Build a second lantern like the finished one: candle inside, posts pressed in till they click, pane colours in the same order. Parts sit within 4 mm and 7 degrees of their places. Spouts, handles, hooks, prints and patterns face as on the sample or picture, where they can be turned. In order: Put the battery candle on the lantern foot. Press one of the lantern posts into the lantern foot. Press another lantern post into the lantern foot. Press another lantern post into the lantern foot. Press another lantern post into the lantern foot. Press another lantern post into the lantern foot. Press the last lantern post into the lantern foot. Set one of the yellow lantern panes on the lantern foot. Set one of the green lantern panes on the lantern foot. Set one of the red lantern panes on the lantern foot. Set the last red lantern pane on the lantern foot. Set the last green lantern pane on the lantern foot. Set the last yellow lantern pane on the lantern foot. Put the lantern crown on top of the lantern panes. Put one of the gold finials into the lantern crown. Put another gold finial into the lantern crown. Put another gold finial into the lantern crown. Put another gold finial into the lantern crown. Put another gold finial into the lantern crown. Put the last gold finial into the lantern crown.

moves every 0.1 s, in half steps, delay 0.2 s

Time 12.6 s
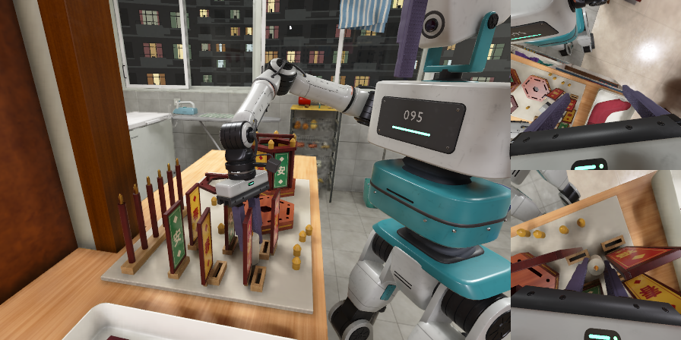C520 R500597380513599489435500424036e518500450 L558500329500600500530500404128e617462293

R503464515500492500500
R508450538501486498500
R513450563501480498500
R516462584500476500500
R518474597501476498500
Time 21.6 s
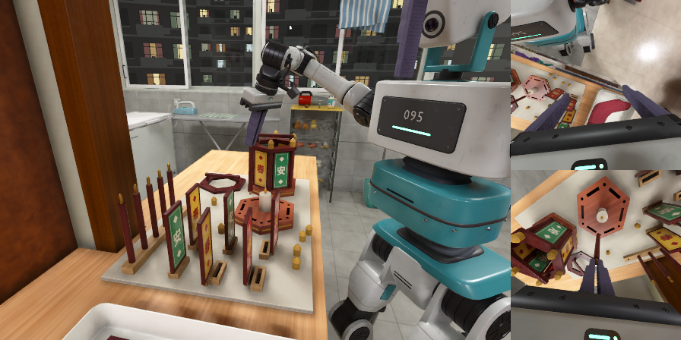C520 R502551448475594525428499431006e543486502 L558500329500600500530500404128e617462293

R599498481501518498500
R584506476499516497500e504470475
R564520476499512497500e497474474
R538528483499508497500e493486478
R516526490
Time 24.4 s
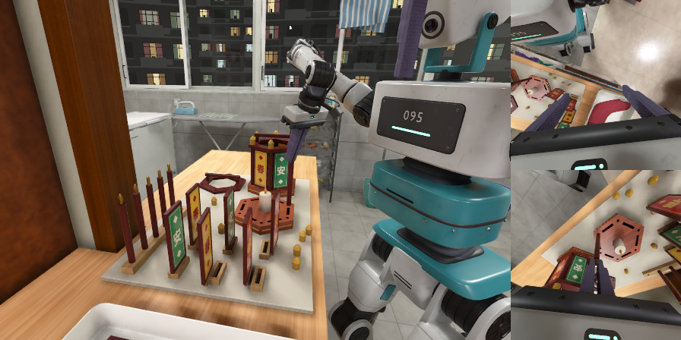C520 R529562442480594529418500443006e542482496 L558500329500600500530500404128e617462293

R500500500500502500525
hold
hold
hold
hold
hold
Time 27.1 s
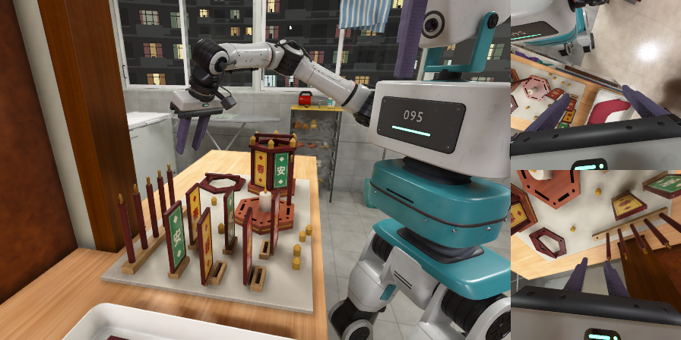C520 R448551425465588533432500426040e523489457 L558500329499600500530500404128e617462293

R461524498501496503500
R481520502501496503500
R493510501501498503500
hold
hold
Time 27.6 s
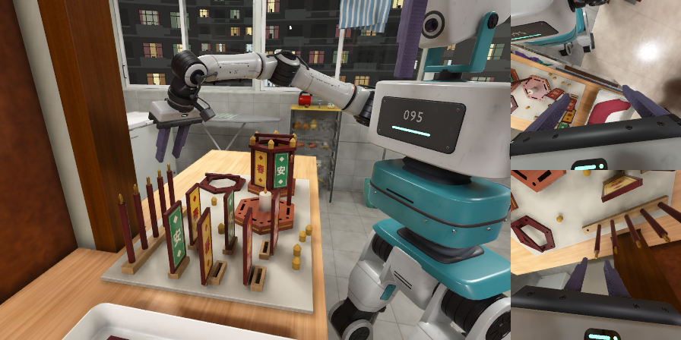C520 R439556424462587533435500424040e520494452 L558500329500600500530500404128e617462293

hold
R499510502
R498520504
R495528506
R495530506
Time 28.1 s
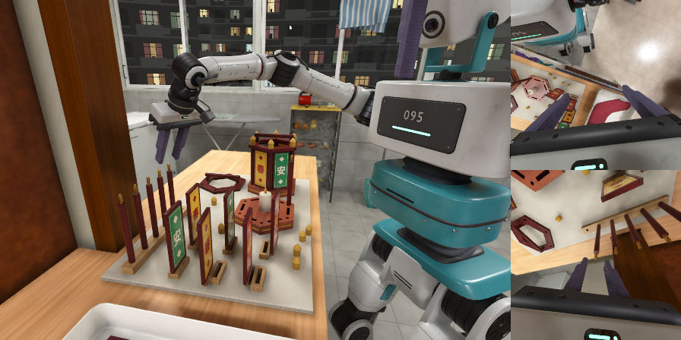C520 R439557424462587533435500424040e520495452 L558500329500600500530500404128e617462293

R495526504
R496516503
hold
hold
R500500500500500500460
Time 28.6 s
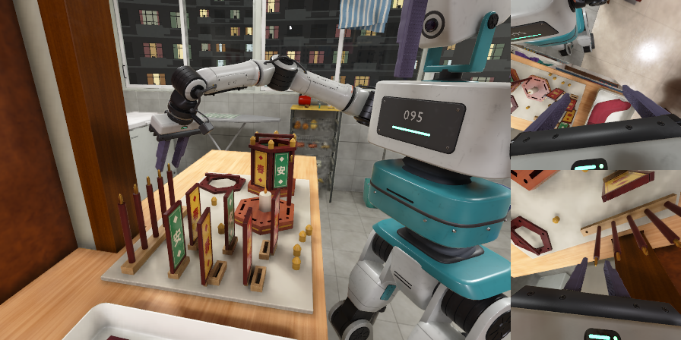C520 R437563425462587533435500424040e519498453 L558500329500600500530500404128e617462293

hold
hold
hold
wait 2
R500498500
R500486500
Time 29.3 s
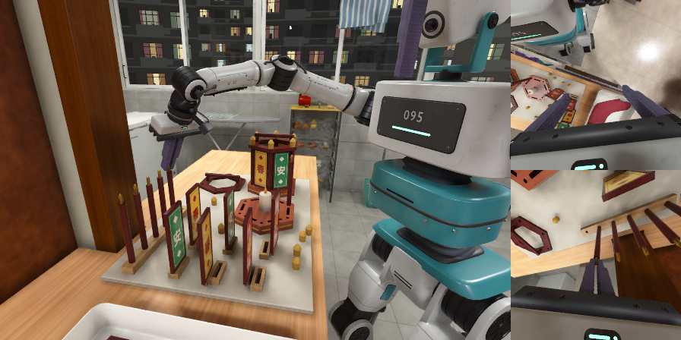C520 R437563425462586533435500424006e519498453 L558500329500600500530500404128e617462293

R502470501
R519458507500502500500
R539456515500504500500
R565466526500508500500
R588478538500510500500
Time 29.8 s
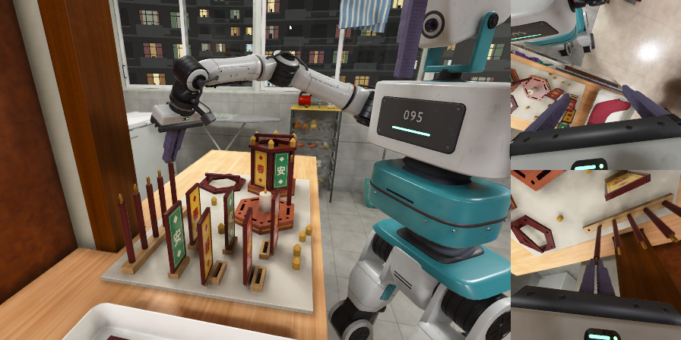C520 R441555427462586533434500425006e521493457 L558500329500600500530500404128e617462293

R599488544501510498500
R601494544499510497500e534468571
R602496543499512497500
R602496543499512497500
R602496543502512496500
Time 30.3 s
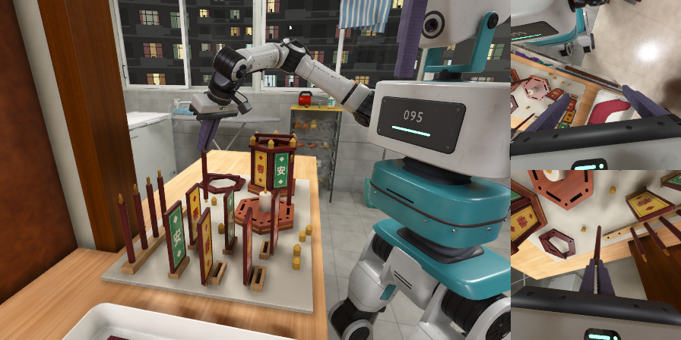C520 R467552437464586536428499431006e530483477 L558500329500600500530500404128e617462293

R602494543502512496500
R602494543501510498500e537490555
R602496543501510498500e540492554
R600498542499512497500e538498549
R593502538499512497500
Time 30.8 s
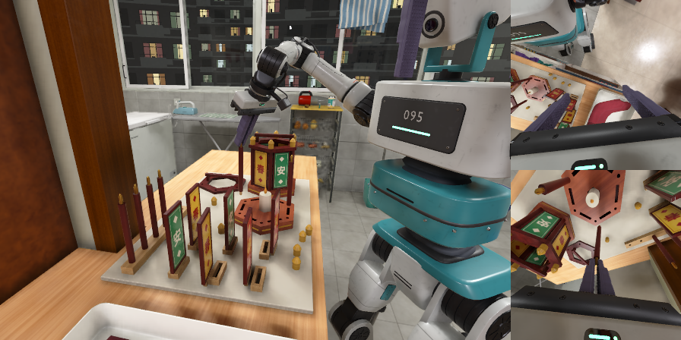C520 R491550448467586539422499437006e537481490 L558500329500600500530500404128e617462293

R576514532501510498500
R555524524
R529526513502504496500
R512522504
R503514499
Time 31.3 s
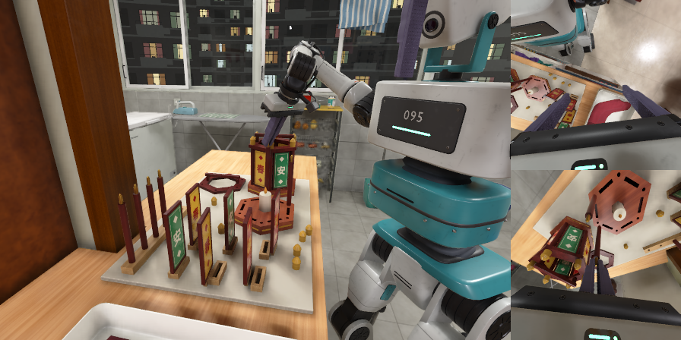C520 R512554456471586541418499443006e545483501 L558500329500600500530500404128e617462293

R500506500
hold
R500502500
hold
hold
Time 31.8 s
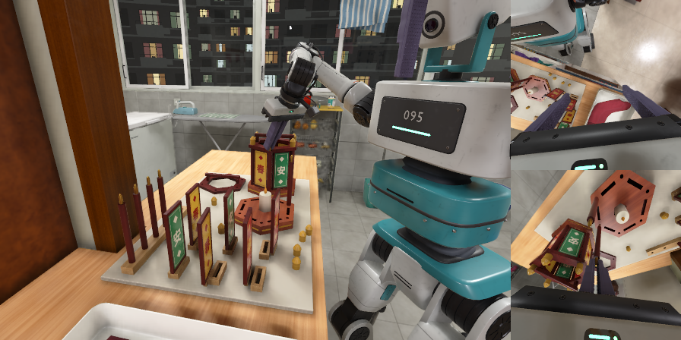C520 R512556456472587541417500444006e544484501 L558500329500600500530500404128e617462293

R498508499
R498518499
R499524502
R499526502
R497526501e496504500
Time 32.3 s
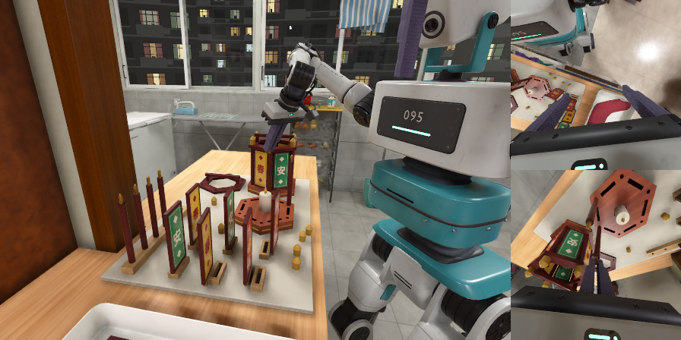C520 R512558456472586542417500444006e543484501 L558500329500600500530500404128e617462293

R498526504e497504501
R498528504498500499500
hold
hold
hold
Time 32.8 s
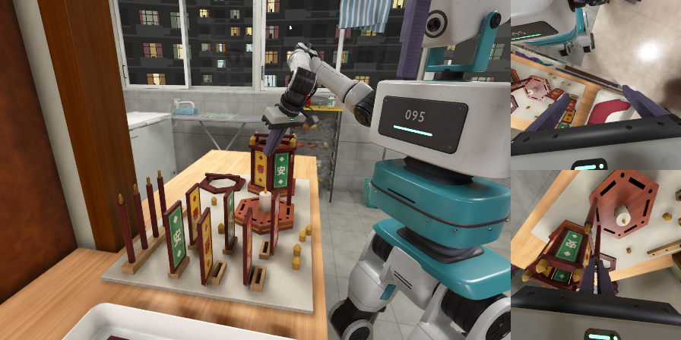C520 R512561456471586542418500443007e542485500 L559500329499600500530500404128e617462293

R499512502
R500504500
R500498500
R500496500
hold
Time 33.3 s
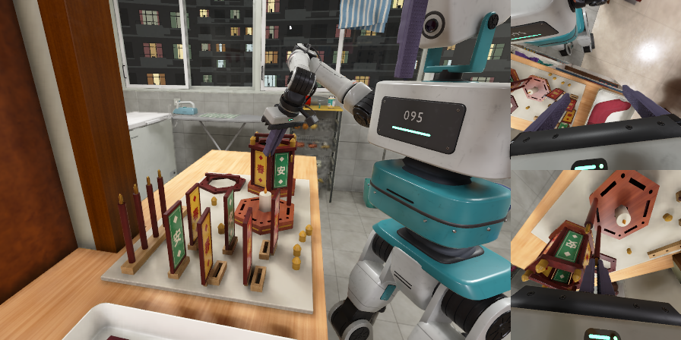C520 R512561456471586542418500443006e542485500 L558500329500600500530500404128e617462293

hold
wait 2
R501498498500500500525
R501500498
hold
hold
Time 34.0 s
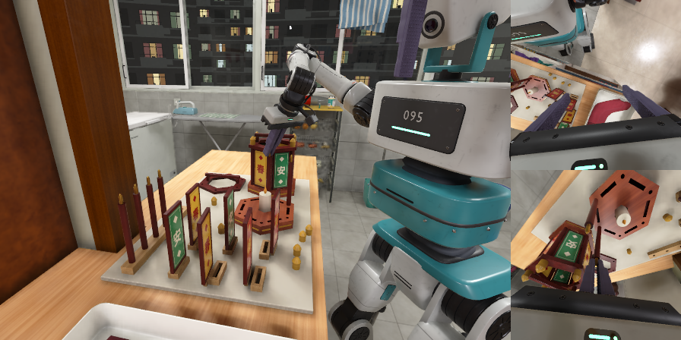C520 R512561456472586542418500443006e542485500 L558500329500600500530500404128e617462293

hold
hold
R500498500
R502486496
R502472492
R494456486500496500500
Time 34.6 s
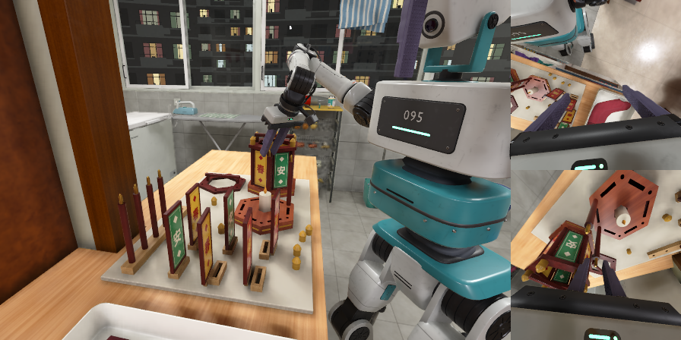C520 R512560456472586542418500443031e543484500 L558500329500600500530500404128e617462293

R479448476500492500509
R452456462500488500500e494474468
R429470450500484500500e482478455
R414484445500482500500e472490450
R409494445500482500500e467498450
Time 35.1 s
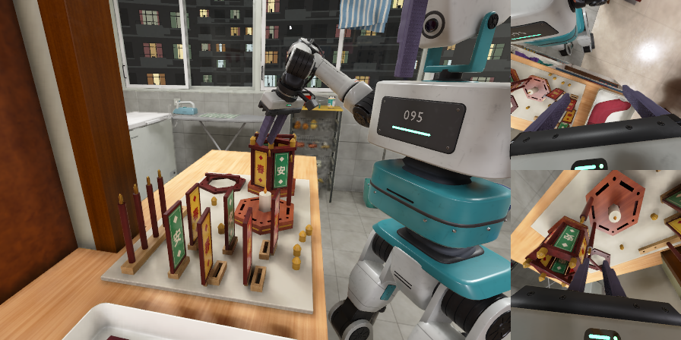C520 R505549449469587539422500438041e542479494 L558500329499600500530500404128e617462293

R408500447499482502500e467502450
R410504448499482502500e467506450
R407506448499482502500e468510448
R407506448499482502500
R407506448499482502500
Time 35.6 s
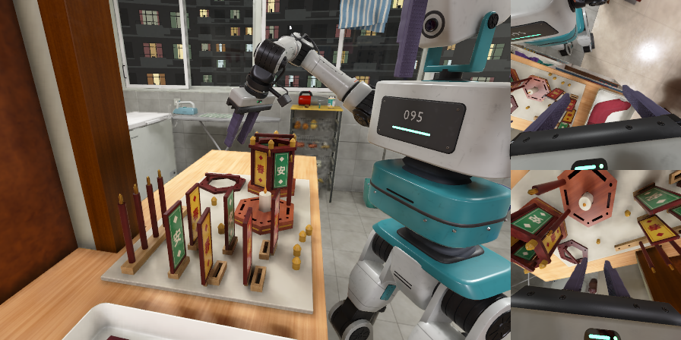C520 R483548436464587535431501427040e534479482 L558500329499600500530500404128e617462293

R408506447499482502500
R408504447499482502500
R408506447499482502500
R411510450498484504500
R417512456500484504500
